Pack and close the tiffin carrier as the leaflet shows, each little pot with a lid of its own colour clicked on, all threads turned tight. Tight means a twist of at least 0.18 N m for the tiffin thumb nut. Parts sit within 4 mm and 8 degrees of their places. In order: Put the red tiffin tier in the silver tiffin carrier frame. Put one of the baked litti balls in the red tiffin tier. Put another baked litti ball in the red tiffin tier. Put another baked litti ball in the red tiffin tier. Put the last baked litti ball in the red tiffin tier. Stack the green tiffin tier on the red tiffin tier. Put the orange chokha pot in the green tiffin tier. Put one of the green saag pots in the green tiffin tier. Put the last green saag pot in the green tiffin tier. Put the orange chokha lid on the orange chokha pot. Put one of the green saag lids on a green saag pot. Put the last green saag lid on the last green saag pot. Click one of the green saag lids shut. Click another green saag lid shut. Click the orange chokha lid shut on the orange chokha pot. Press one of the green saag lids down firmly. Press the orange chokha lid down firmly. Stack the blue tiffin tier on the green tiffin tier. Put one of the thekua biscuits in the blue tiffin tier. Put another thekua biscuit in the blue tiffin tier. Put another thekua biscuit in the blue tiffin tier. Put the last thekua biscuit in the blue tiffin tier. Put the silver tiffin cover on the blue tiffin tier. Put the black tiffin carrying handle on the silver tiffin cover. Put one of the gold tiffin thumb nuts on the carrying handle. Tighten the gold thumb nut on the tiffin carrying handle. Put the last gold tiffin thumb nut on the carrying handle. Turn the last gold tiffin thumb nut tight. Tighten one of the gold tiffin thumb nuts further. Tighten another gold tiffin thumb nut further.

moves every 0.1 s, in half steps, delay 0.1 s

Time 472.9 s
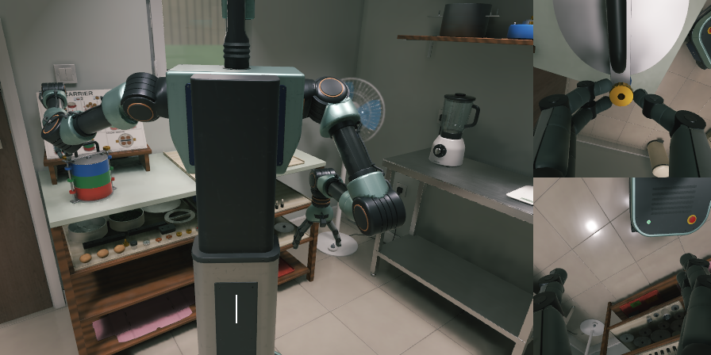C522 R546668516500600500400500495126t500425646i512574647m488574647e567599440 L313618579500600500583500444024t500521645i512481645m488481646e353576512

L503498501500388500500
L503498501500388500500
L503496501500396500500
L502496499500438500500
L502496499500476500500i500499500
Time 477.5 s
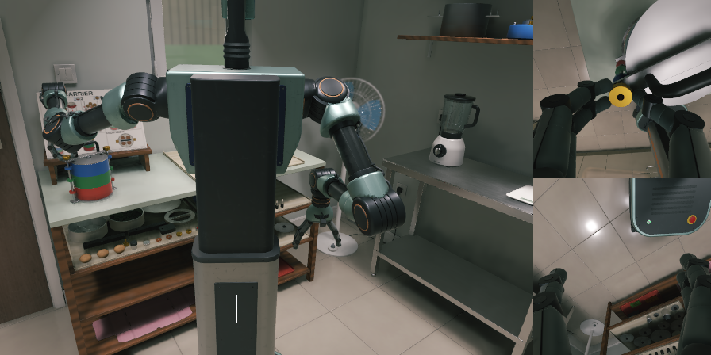C522 R546668516500600500400500495126t500425646i512574647m488574647e567599440 L313618579500600500591500542023t500520645i512481646m488480646e353576513

Lt500498501i500502501m500503501
L503498498500506500500t500491497i500506498m500507498
L503498498500546500500t500481492i500514495m500515495
L502498496500588500500t500480491i500515494m500516494
L502496496500606500500t500483493m500514495
L502496496500610500500i500513496
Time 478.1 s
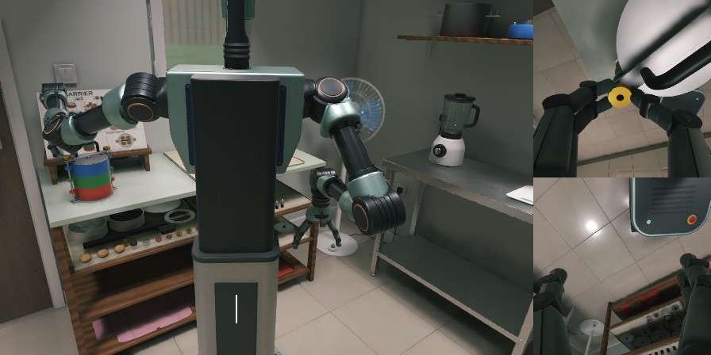C522 R546668516500600500400500495126t500425646i512574647m488574647e567599440 L313618579500600500600500509017t500517644i512483645m488483646e353577513

L501496497500612500500
L501496497500612500500t500485494i500512497m500513496
L501496497502612499500t500485494i500510496m500511496
L501496497502604499500t500487495i500509497
L501496497500566500500t500488496i500508497m500509497
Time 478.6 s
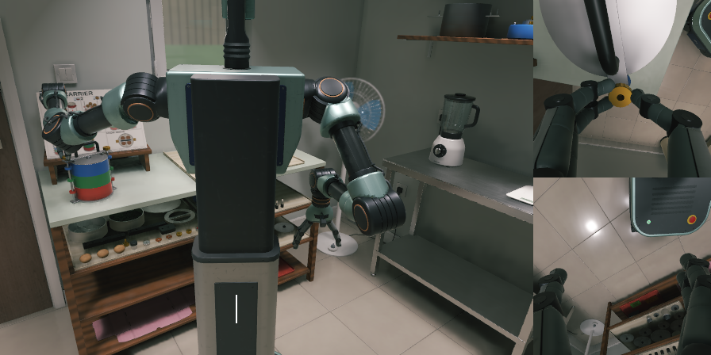C522 R546668516500600500400500495126t500425646i512574647m488574647e567599440 L313618579500600500558500419017t500518645i512484646m488483646e353576513

Lt500491497i500506498m500507498
L502496499500504500500t500493498i500504499m500505499
Lt500493498
Lt500494498m500504499
Lt500495498i500503499m500503499
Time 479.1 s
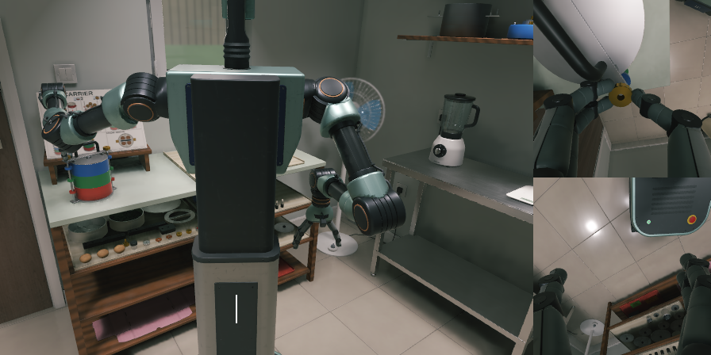C522 R546668516500600500400500495126t500425646i512574647m488574647e567599440 L313618579500600500532500405022t500520646i512482647m488481647e353576513

Lt500498500i500501500m500501500
Lt500501500i500499500m500499500
Lt500502500i500498500m500498500
Lt500502500i500498500m500498500
Li500498500m500498500
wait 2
Li500499500
Lt500501500i500499500
L501498497501492502500
L503498498501454502500
L503496498500412500500
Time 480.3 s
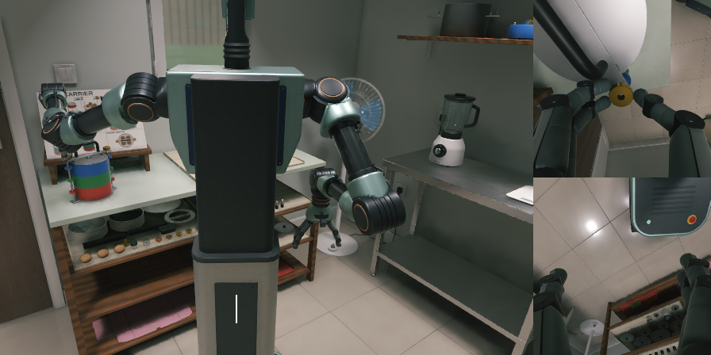C522 R546668516500600500400500495126t500425646i512574647m488574647e567599440 L312618579500600500539500408025t500522646i512479647m488479647e353576512

L503496498500394500500
L503496501500390500500
L503496501500390500500
L503498501500390500500
L502498499500390500500
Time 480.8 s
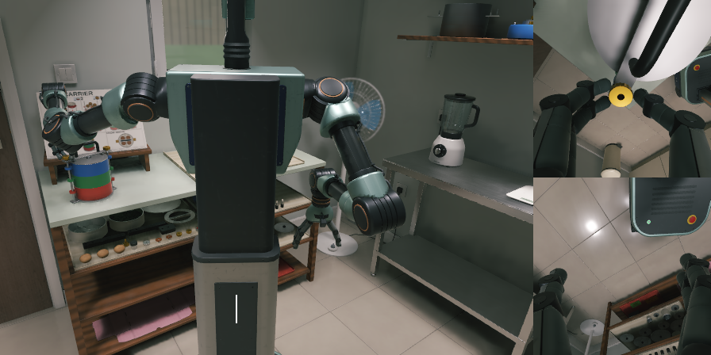C522 R546668516500600500400500495126t500425646i512574647m488574647e567599440 L313618579500600500599500483026t500522646i512479647m488479647e353576513

L502496499500398500500
L502496499501434502500
L502498499501474502500
hold
hold
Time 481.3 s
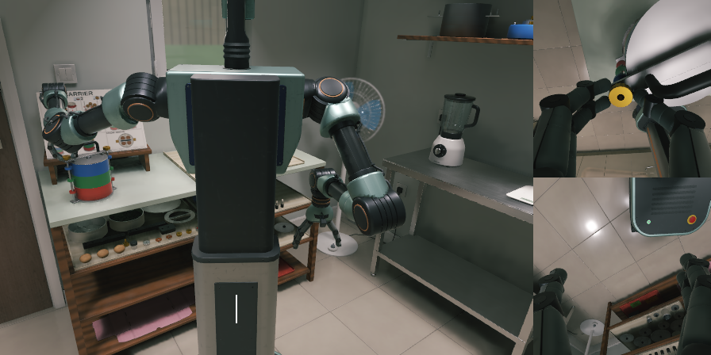C522 R546668516500600500400500495126t500425646i512574647m488574647e567599440 L313618579500600500591500543026t500522646i512479647m488479647e353576513

L503496498t500496500i500504500m500504500
L503496498500506500500t500493498i500505499m500506498
L503498498500544500500t500497500i500503500m500503500
L503498498500588500500t500494498i500504499m500505498
L502496496500608500500t500491496i500507497m500508497
L502496496500612500500t500490496i500508497
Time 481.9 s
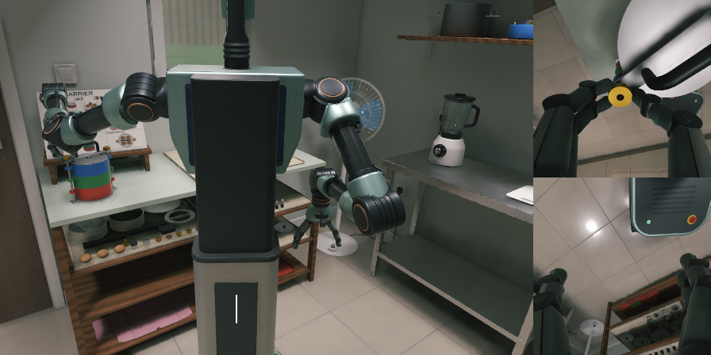C522 R546668516500600500400500495126t500425646i512574647m488574647e567599440 L313618579500600500600500500019t500518645i512482647m488482646e353577513

L501496497500612500500t500489496i500509497m500509497
L501496497500610500500t500488496i500509497m500510497
L501496497500612500500t500489496m500509497
L501496497500606500500t500488495i500509497m500509497
L501496497500566500500
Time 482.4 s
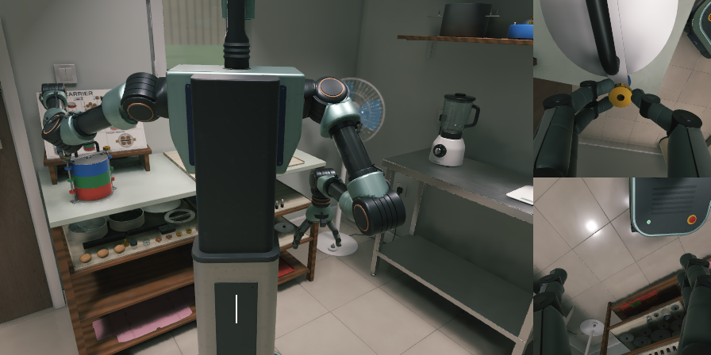C522 R546668516500600500400500495126t500425646i512574647m488574647e567599440 L313618579500600500551500414018t500518645i512483646m488483646e353576512

L501496497500524500500t500491497i500507498m500507498
Lt500493498i500505499m500505499
hold
L502496499t500495498i500504499m500504499
Lt500498499i500502499m500502499
Lt500501500i500499500m500499500
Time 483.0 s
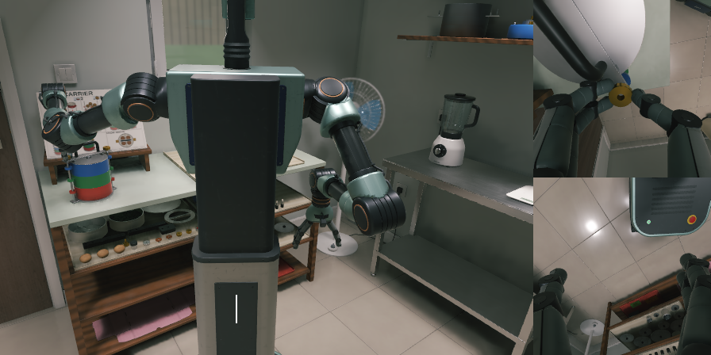C522 R546668516500600500400500495126t500425646i512574647m488574647e567599440 L313618579500600500533500406022t500520645i512482647m488482647e353576513

Lt500502500i500498500m500498500
Li500498500m500498500
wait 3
L503496498500492500500
L503496498500452500500
L503496498501412502500i500499500m500499500
L502498499501394502500t500501500
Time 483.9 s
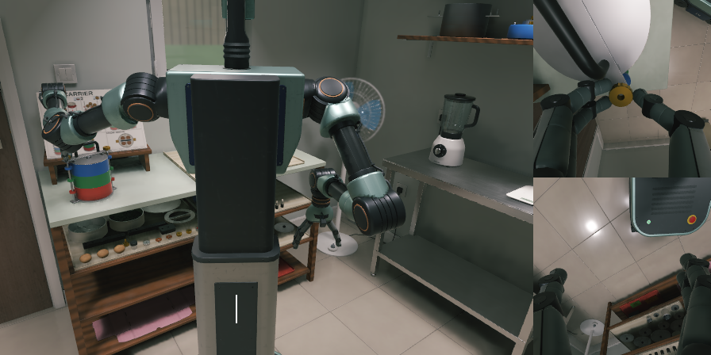C522 R546668516500600500400500495126t500425646i512574647m488574647e567599440 L313618579500600500547500412023t500521645i512480646m488481646e353576513

L503498501500388500500
L503496501502388499500
L503496501500388500500
L502498499500388500500m500499500
L503498501500394500500
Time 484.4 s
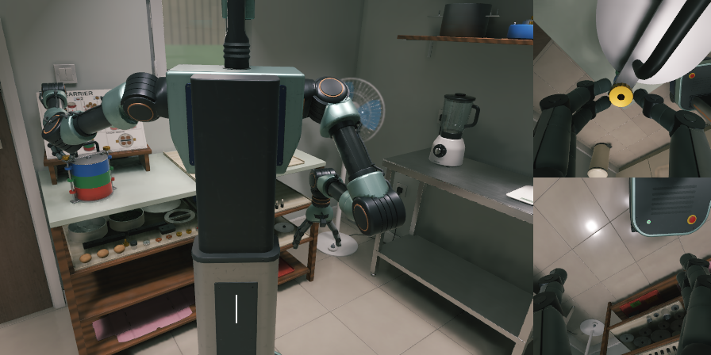C522 R546668516500600500400500495126t500425646i512574647m488574647e567599440 L313618579500600500600500505025t500522645i512480647m488480647e353576513

L502496499500436500500
hold
hold
L503498498
Lt500496500i500503500m500504500
Lt500493498i500506499m500506499
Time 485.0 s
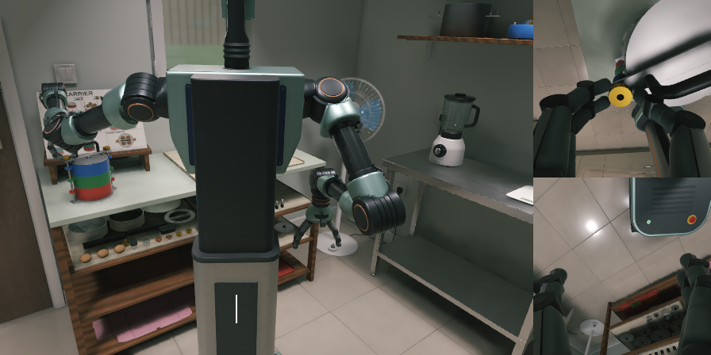C522 R546668516500600500400500495126t500425646i512574647m488574647e567599440 L313618579500600500590500543026t500522645i512480647m488479647e353576513

L502498496500510500500t500498500i500503500m500503500
L502498496500550500500t500494498i500504498m500505498
L502498496501590502500t500488496i500509497m500509497
L502498496501606502500t500484494i500512496m500511496
L502496496500612500500t500486494i500511496
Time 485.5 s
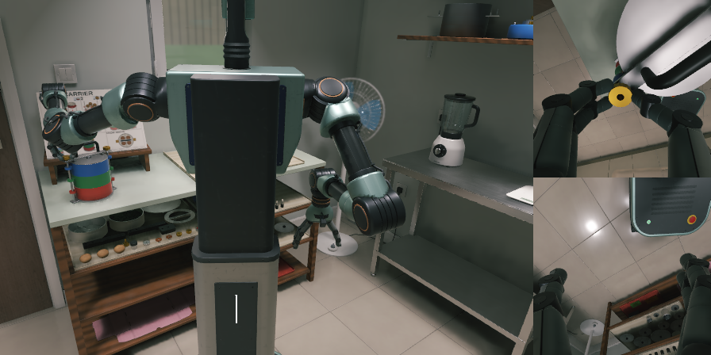C522 R546668516500600500400500495126t500425646i512574647m488574647e567599440 L313618579500600500600500509019t500518645i512482646m488482646e353577513

L501496497500610500500i500512496
L501498497500612500500t500488495i500511497m500510497
L501496497500612500500i500510497
L501496497500602500500t500489496i500509497m500509497
L501498497500566500500m500508497
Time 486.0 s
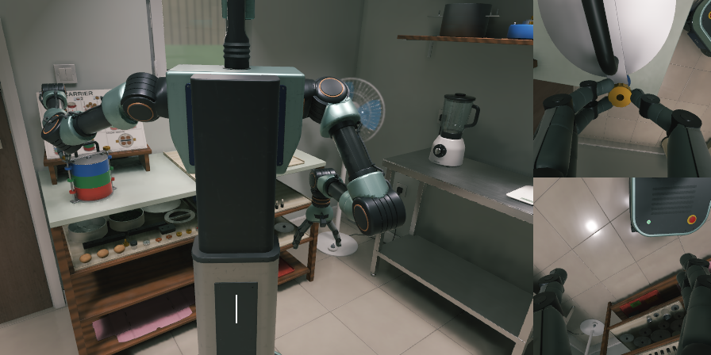C522 R546668516500600500400500495126t500425646i512574647m488574647e567599440 L313618579500600500550500413018t500517645i512483646m488483646e353576512

L502498499500524500500t500490496
Li500508497m500507498
hold
hold
Lt500490497
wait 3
Lt500495498i500504499m500503499
Lt500500499i500501500m500501500
Lt500502500i500499500m500498500
Lt500502500i500498500m500497500
Li500498500m500498500
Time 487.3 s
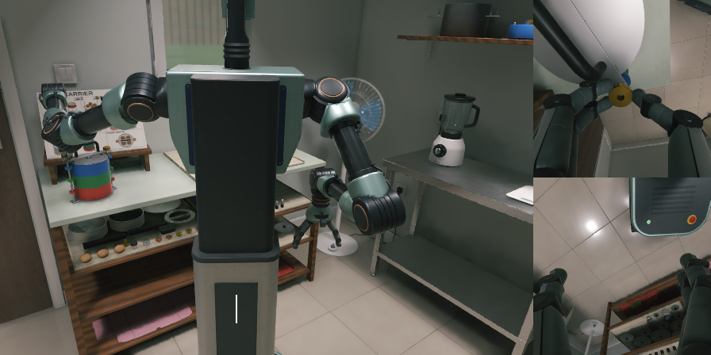C522 R546668516500600500400500495126t500425646i512574647m488574647e567599440 L313618579500600500532500405021t500520645i512482646m488482646e353576512

hold
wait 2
L502496499500476500500
L503496498500432500500
L504496500501400502500
L503496501501390502500
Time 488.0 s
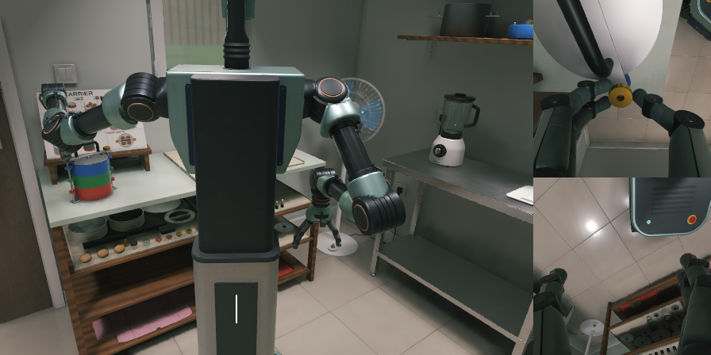C522 R546668516500600500400500495126t500425646i512574647m488574647e567599440 L313618579500600500561500421023t500521645i512480646m488480646e353576513

L503496501500388500500
L503498501500390500500t500501500
L502498499500390500500
L502498499500390500500
L502496499500412500500
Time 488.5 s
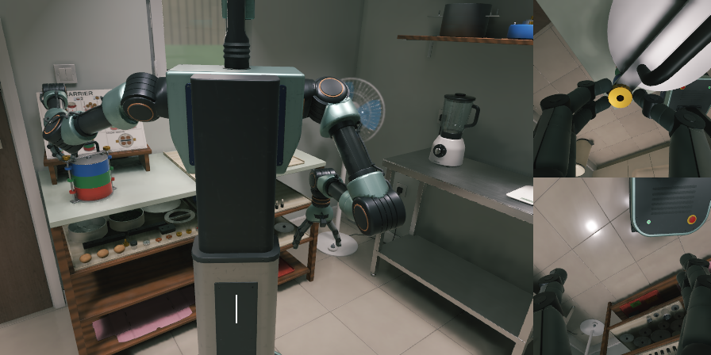C522 R546668516500600500400500495126t500425646i512574647m488574647e567599440 L313618579500600500597500524024t500521645i512480646m488480646e353577513

L503496498500460500500
Li500499500
Lm500499500
L502498499501500502500
hold
hold
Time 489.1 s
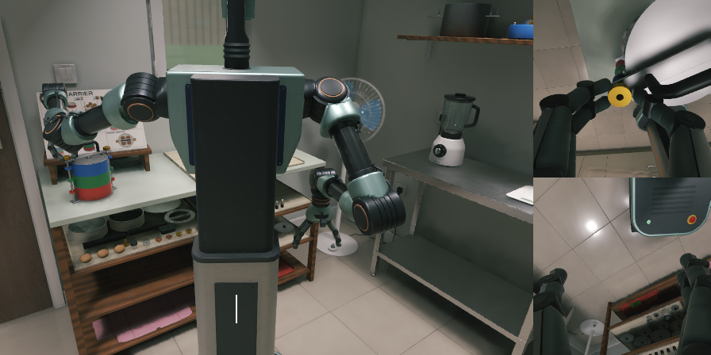C522 R546668516500600500400500495126t500425646i512574647m488574647e567599440 L313618579500600500591500541025t500521645i512480646m488479646e353577513

Lt500498500i500502500m500502500
L502496499500506500500t500488496i500510497m500510497
L501496497500544500500t500498500i500502500m500501500
L502496496500586500500t500489496i500509497m500509497
L502496496500606500500t500481492i500514495m500515495
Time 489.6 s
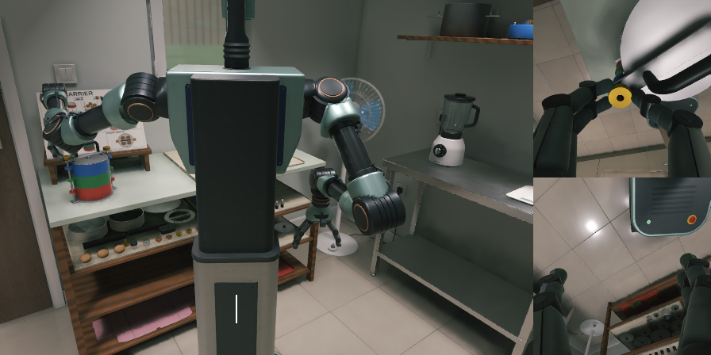C522 R546668516500600500400500495126t500425646i512574647m488574647e567599440 L313618579500600500598500520020t500519645i512482646m488481646e353577513

L502496496500612500500t500480491i500515494m500516494
L501496497500612500500m500515495
L500496496500612500500t500483493i500513496m500513496
L498496497500610500500t500484494i500511497m500512496
L499496498500602500500t500486494i500510497m500511496
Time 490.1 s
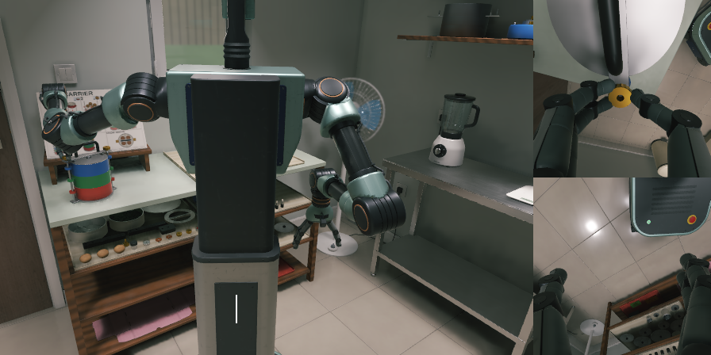C522 R546668516500600500400500495126t500425646i512574647m488574647e567599440 L313618579500600500566500425017t500517645i512484646m488483646e353577512

L499496498500564500500t500487495i500509497m500510497
L499496498500522500500t500488495i500508497m500508497
Lt500489496i500507498m500507498
Lt500490496i500506498
Lt500493497i500504498m500505498
Lt500497499i500502499m500502499
Lt500501500i500499500m500499500
Lt500502500i500498500m500498500
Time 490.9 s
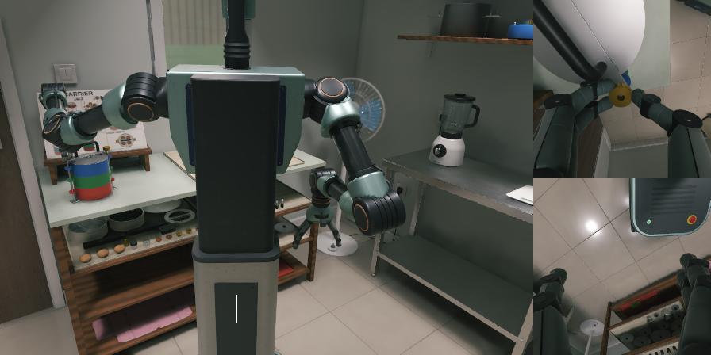C522 R546668516500600500400500495126t500425646i512574647m488574647e567599440 L313618579500600500532500405020t500519645i512483646m488482646e353576513

Lm500498500
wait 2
L503498498
L503498498500494500500
L503496498501454502500
L504496500501412502500
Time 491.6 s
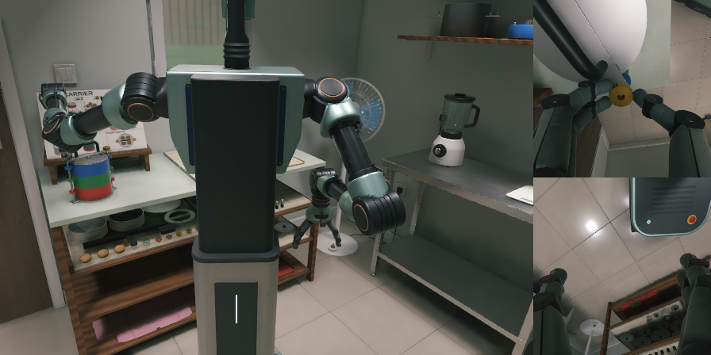C522 R546668516500600500400500495126t500425646i512574647m488574647e567599440 L312618579500600500539500408023t500521645i512481646m488480646e353576513

L503496501500394500500
L503498501502388499500
L503498501500388500500
L502498499500390500500
L503496501500390500500
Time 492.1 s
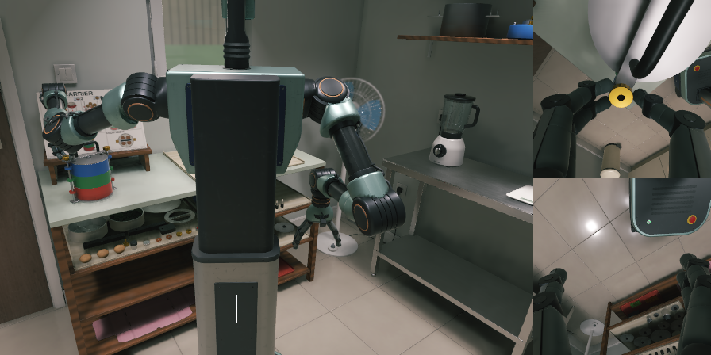C522 R546668516500600500400500495126t500425646i512574647m488574647e567599440 L313618579500600500599500484023t500521645i512481646m488480646e353577513

L502496499500398500500i500499500
L502498499500434500500
hold
Li500499500
L503496498t500501500m500499500
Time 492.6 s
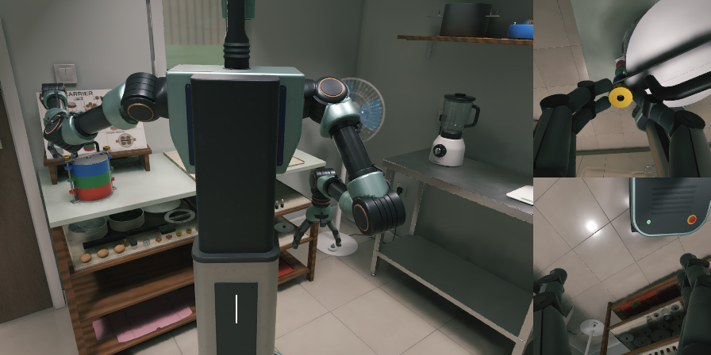C522 R546668516500600500400500495126t500425646i512574647m488574647e567599440 L313618580500600500591500542024t500521645i512480646m488480646e353577514

Lt500497500i500503500m500503500
Lt500494498i500505499m500505499
L503496498501506502500t500483494i500513496m500513496
L503496498501544502500t500479491i500516494m500516494
L502496496500588500500t500482492i500514494
L502496496500608500500i500515495m500516495
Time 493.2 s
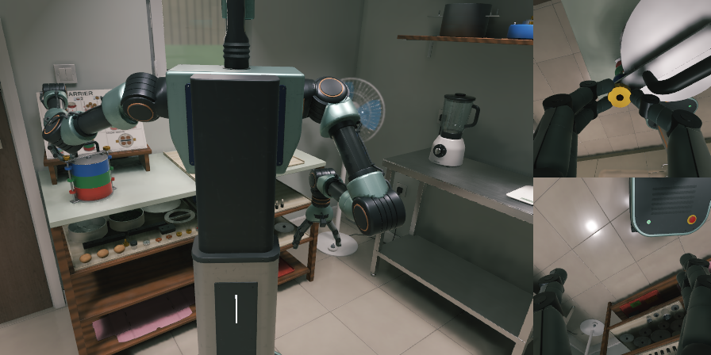C522 R546668516500600500400500495126t500425646i512574647m488574647e567599440 L313618579500600500599500510017t500517644i512483646m488482646e353577513

L502496496500612500500t500484493i500513495m500514495
L501496497500612500500t500485494i500512496m500513496
L501496497500610500500t500486495i500511497m500512496
L501496497500612500500t500487495i500510497m500511496
L501496497500604500500t500488495i500509497m500510497
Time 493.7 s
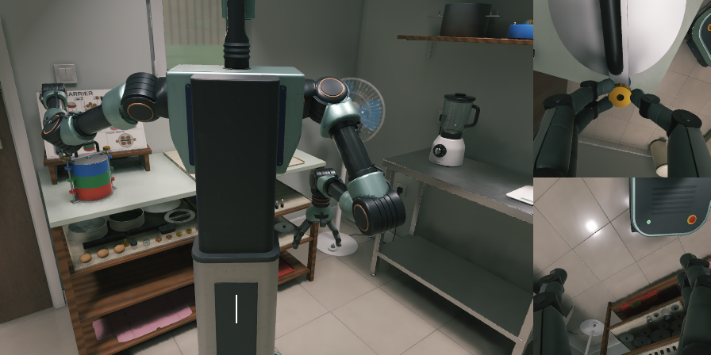C522 R546668516500600500400500495126t500425646i512574647m488574647e567599440 L313618579500600500559500419017t500517645i512484646m488483646e353577512

L501496497500564500500t500489496i500508497m500509497
L501496497500522500500t500490496i500507497m500508497
Lt500491497i500506498m500507498
L502496499
Lt500493498i500505499m500505499
Lt500498499i500502499m500502499
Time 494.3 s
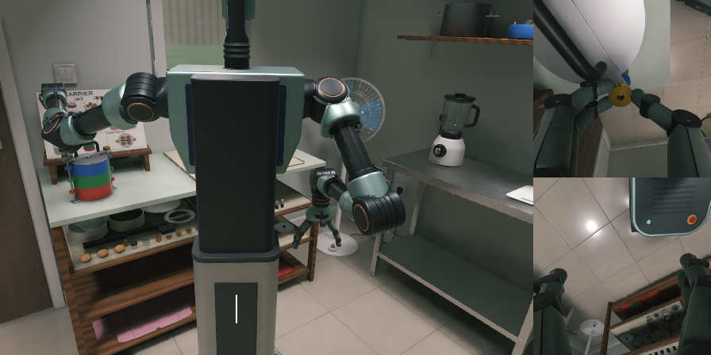C522 R546668516500600500400500495126t500425646i512574647m488574647e567599440 L313618579500600500533500406018t500518645i512483646m488482647e353576512

Lt500501500i500499500m500499500
Lt500502500i500498500m500498500
Li500498500m500498500
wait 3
L502498499500492500500
L502498499500454500500
L503496498500412500500
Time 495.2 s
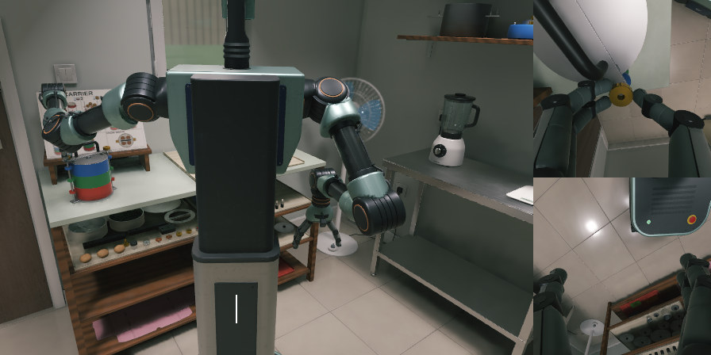C522 R546668516500600500400500495126t500425646i512574647m488574647e567599440 L313618579500600500546500411023t500521645i512481646m488480647e353576513

L504496500500392500500
L503496501501388502500
L503498501501392502500t500501500i500499500
L502498499500390500500
L502498499500386500500
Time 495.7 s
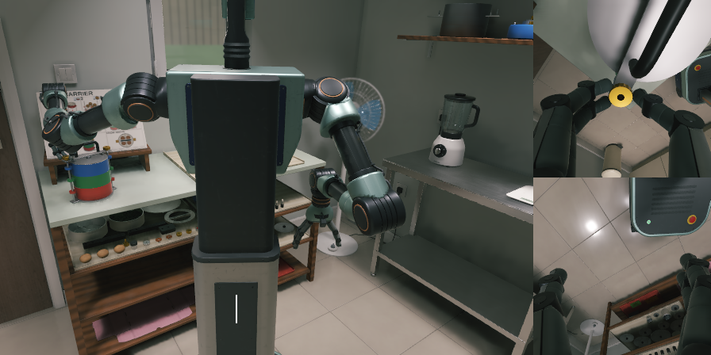C522 R546668516500600500400500495126t500425646i512574647m488574647e567599440 L313618579500600500600500494024t500521645i512480646m488480647e353577513

L503496501500396500500i500499500m500499500
L504496500500434500500
hold
hold
L501498497
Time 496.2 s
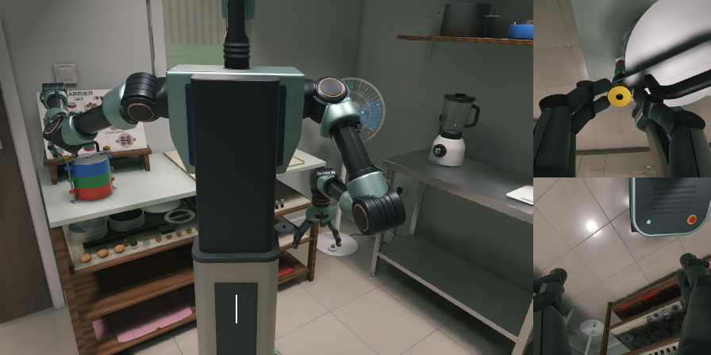C522 R546668516500600500400500495126t500425646i512574647m488574647e567599440 L313618580500600500590500543025t500522645i512479646m488479647e353577513

Lt500497500i500504500m500504500
Lt500493498i500505499m500506499
L501498497500510500500t500497500i500502500m500503500
L502498496500550500500t500494498i500504499m500505498
L502498496500590500500t500487495i500509497m500510496
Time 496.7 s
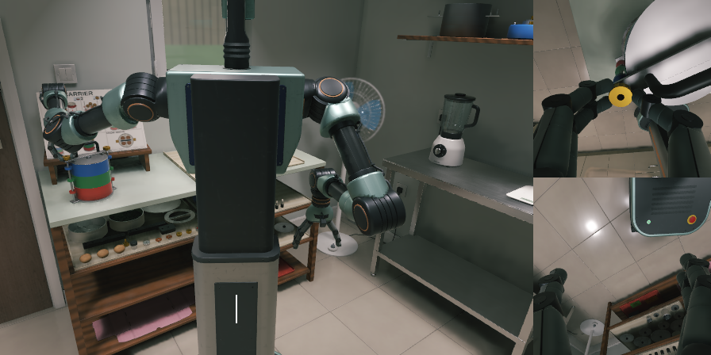C522 R546668516500600500400500495126t500425646i512574647m488574647e567599440 L313618579500600500596500528020t500519645i512482646m488482646e353577513

L502498496500608500500t500484493i500512495m500512495
L501498497502612499500t500486494i500511496m500510496
L501496497502612499500m500511497
L500496496501612502500t500486495i500511497
L501496497501610502500t500485494
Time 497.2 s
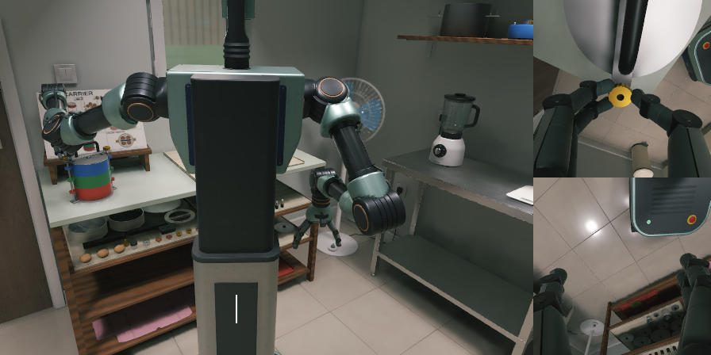C522 R546668516500600500400500495126t500425646i512574647m488574647e567599440 L313618579500600500580500440017t500518644i512483646m488483646e353576513

L501496497500604500500
L501498497500564500500t500486495i500510497m500509497
Lt500488496i500509497m500508497
L501496497500504500500t500489496i500508497
Lt500490496m500507497
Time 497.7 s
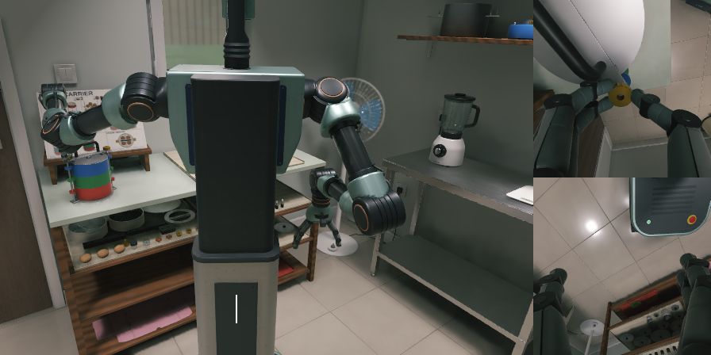C522 R546668516500600500400500495126t500425646i512574647m488574647e567599440 L312618579500600500531500405018t500518645i512483646m488483646e353576512

Lt500493497i500506498m500505498
Lt500496499i500503499m500502500
Lt500498500i500501500m500501500
L502498499t500501500i500499500m500499500
Lt500502500i500498500m500498500
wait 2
Li500499500
hold
L503496498500492500500
L503496498500454500500
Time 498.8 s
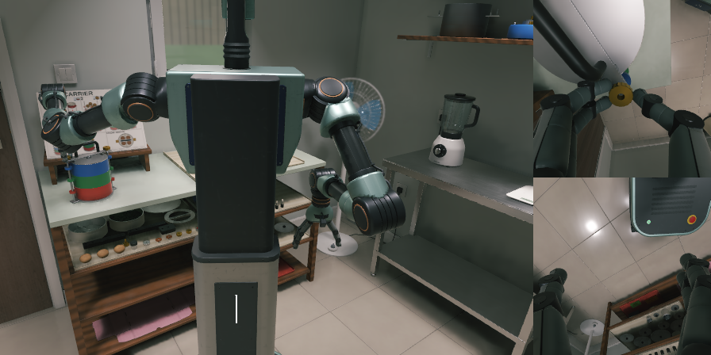C522 R546668516500600500400500495126t500425646i512574647m488574647e567599440 L312618579500600500531500405023t500521645i512480646m488481647e353576512

L502496499500412500500m500499500
L502496499500392500500t500501500i500499500
L503496501500390500500
L503498501500390500500
L503498501500388500500
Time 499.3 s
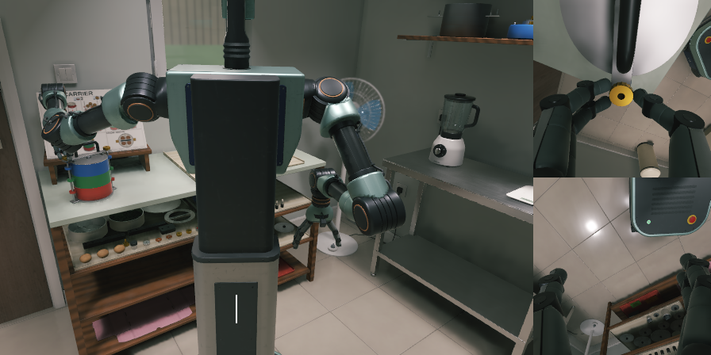C522 R546668516500600500400500495126t500425646i512574647m488574647e567599440 L313618579500600500593500462025t500521645i512479647m488480647e353576513

L503496501500390500500
L502496499500396500500
L503498498501436502500
L503498498501478502500
L502496499500496500500
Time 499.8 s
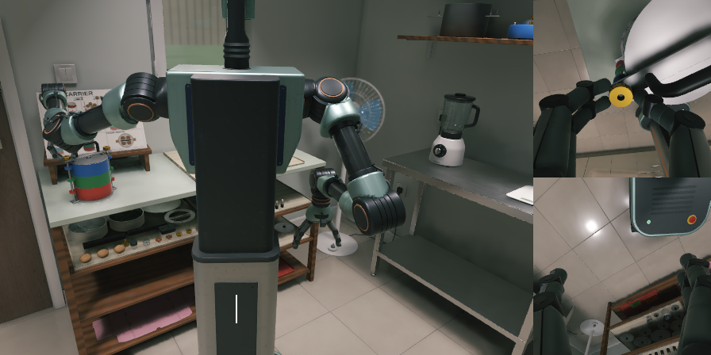C522 R546668516500600500400500495126t500425646i512574647m488574647e567599440 L313618579500600500591500541025t500522645i512479647m488480647e353577513

L501496497
hold
Lt500497500i500504500m500503500
Lt500493498i500505499m500505499
L503498498500508500500t500497500i500503500m500503500
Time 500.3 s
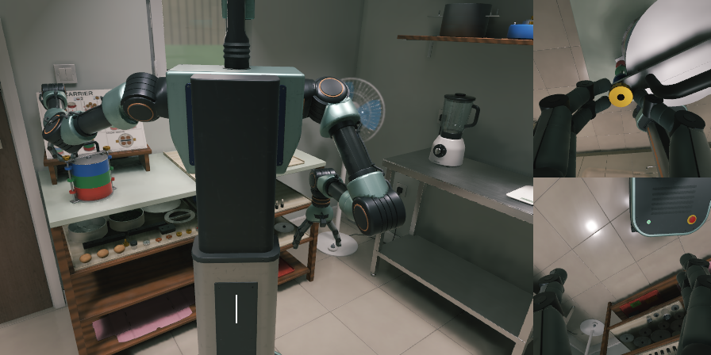C522 R546668516500600500400500495126t500425646i512574647m488574647e567599440 L313618579500600500591500541024t500521645i512480647m488480647e353577513

L503498498500546500500t500494498i500504499m500505499
L502498496500588500500t500488496i500509497m500509497
L502498496501606502500t500485494i500512496m500511496
L501496497501612502500t500487495i500510496m500510496
L501496497500612500500i500510497m500510497
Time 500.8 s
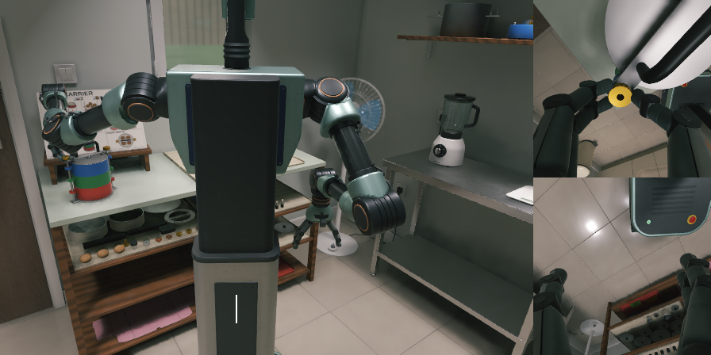C522 R546668516500600500400500495126t500425646i512574647m488574647e567599440 L313618579500600500599500488018t500518645i512483646m488483646e353577512

L501496497500612500500t500489496i500509497m500508497
L501496497500610500500i500508498m500508498
L501496497500604500500t500490497m500507498
L501496497500564500500t500491497i500507498
L501498497500524500500
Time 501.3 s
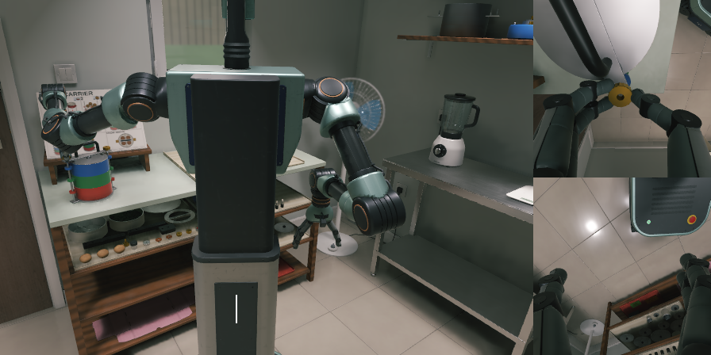C522 R546668516500600500400500495126t500425646i512574647m488574647e567599440 L313618579500600500542500409018t500518645i512483646m488483646e353576512

Lt500493497i500506498m500506498
Lt500494498m500505499
Li500505498
Lm500504499
Lt500494498
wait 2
Lt500497499i500502499m500502499
Lt500500501i500500501m500501500
Lt500502500i500499500m500499500
Lt500503500i500497500m500497500
L501498497
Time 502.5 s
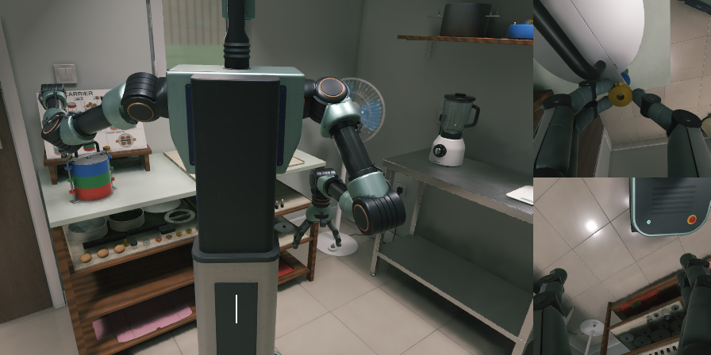C522 R546668516500600500400500495126t500425646i512574647m488574647e567599440 L312618579500600500532500405021t500520646i512481647m488482647e353576512

hold
hold
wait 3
L503496498500476500500
L503496498500432500500
L502496499500400500500
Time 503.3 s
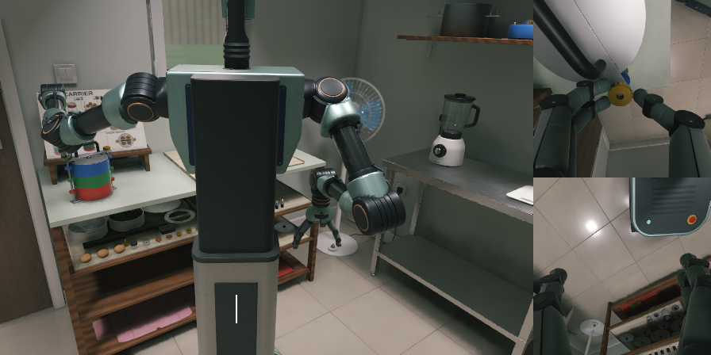C522 R546668516500600500400500495126t500425646i512574647m488574647e567599440 L312618578500600500545500411025t500522646i512479646m488479647e353576512

L503496501500390500500
L504498500500388500500
L504498500501388502500
L503496501501390502500
L500496500500392500500
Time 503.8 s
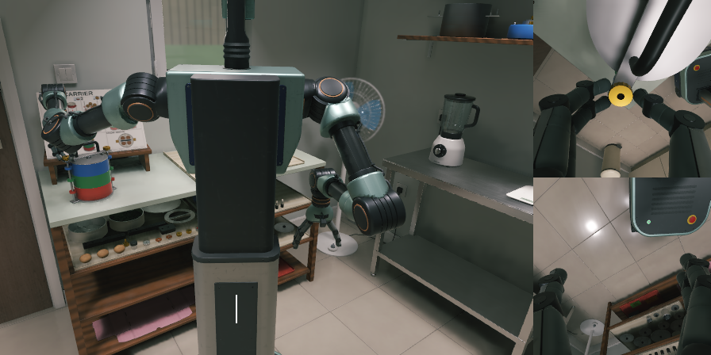C522 R546668516500600500400500495126t500425646i512574647m488574647e567599440 L313618579500600500599500483025t500522646i512479646m488479647e353577512

L502498499500414500500
L502498499500460500500
L502496499500490500500
hold
hold
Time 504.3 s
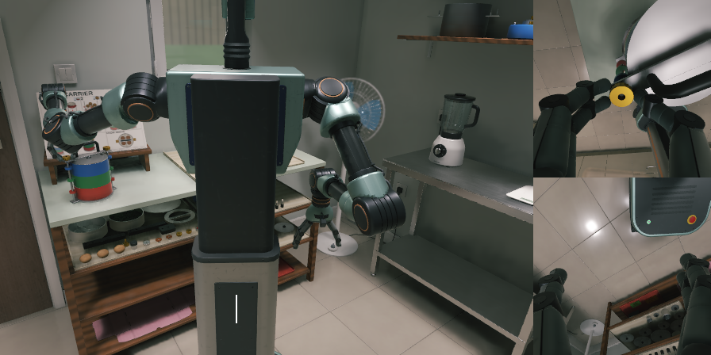C522 R546668516500600500400500495126t500425646i512574647m488574647e567599440 L312618579500600500591500542025t500522645i512479646m488479647e353577513

hold
L503498498t500496500i500504500m500504500
L504498500500508500500t500496499i500503499m500503499
L503498498500548500500t500487495i500510497m500510497
L502498496500588500500t500498500i500501500m500502500
L502496496500606500500t500493498i500505499m500506499
L501496497500612500500t500487495i500510497m500510497
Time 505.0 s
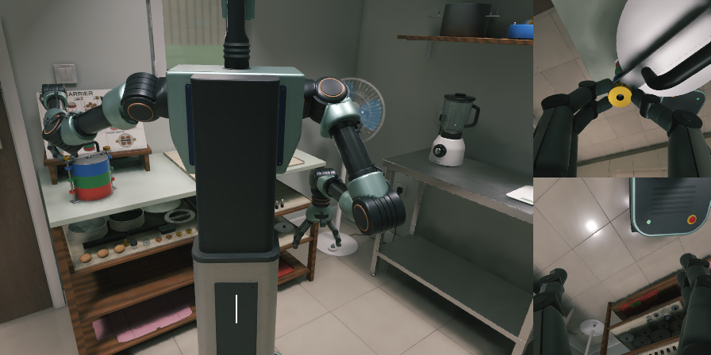C522 R546668516500600500400500495126t500425646i512574647m488574647e567599440 L313619579500600500600500509019t500518645i512482646m488482646e353577513

L501498497500614500500t500485494i500512496m500512496
L501498497500614500500t500486495m500511496
L501496497500610500500t500488496i500509498m500509497
L501496497502604499500t500490496i500507498m500508497
L501498497502566499500t500491497m500507498
